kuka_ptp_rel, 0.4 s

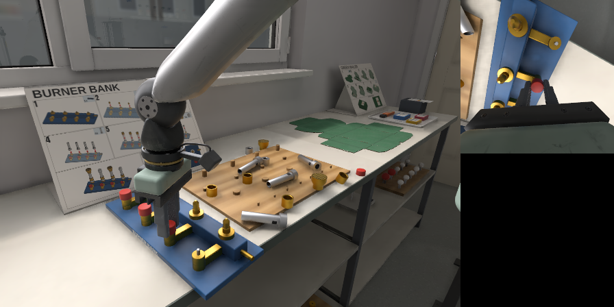R joints 17 59 -16 77 20 45 1, 598 -280 53, 2 -1 -100, 64 77 1, 25. Torso joints 545. Base. Camera 655 156 358, -35 -86 -36, -93 37 1

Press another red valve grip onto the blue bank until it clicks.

PTP_REL {A1 -0.25, A2 -1.20, A3 -0.17, A4 0.88, A5 -0.15, A6 0.06, A7 0.07}
GRIP(0.0)
